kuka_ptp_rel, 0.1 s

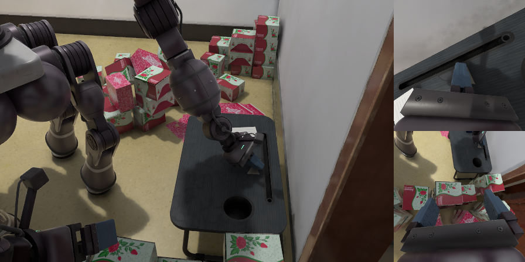R joints 57 32 -23 89 -105 73 -113, 625 -69 483, -19 72 -66, 72 56 41, 94. L joints 48 29 -13 39 -72 -20 -81, 608 467 231, 65 36 -67, 14 -92 -36, 0. Torso joints 19. Camera 959 -142 950, -54 54 -65, 71 70 -1

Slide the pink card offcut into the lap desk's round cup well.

L: PTP_REL {A1 -0.04, A2 0.01, A3 0.05, A4 0.11, A5 0.13, A6 -0.01, A7 -0.18}
